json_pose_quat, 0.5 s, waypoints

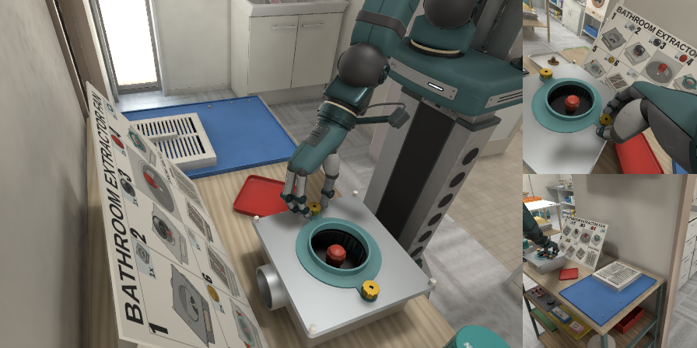R 558 238 101, -2 27 -96, 100 6 0, 25, tips 15 26 124, 21 65 125, 5 66 125. Base. Camera 837 544 496, -38 -67 -64, -89 45 5
{"arm": {"position": [0.558, 0.238, 0.101], "rotation": [0.098, -0.681, -0.720, -0.092], "gripper": 0.025, "thumb": [0.015, 0.026, 0.124], "index": [0.021, 0.065, 0.125], "middle": [0.005, 0.066, 0.125]}, "base": [0.000, 0.000, 0.000]}

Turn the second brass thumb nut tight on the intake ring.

{"arm": {"position": [0.556, 0.242, 0.102], "rotation": [-0.204, -0.289, -0.933, 0.061], "index": [0.021, 0.068, 0.125], "middle": [0.005, 0.067, 0.125]}}
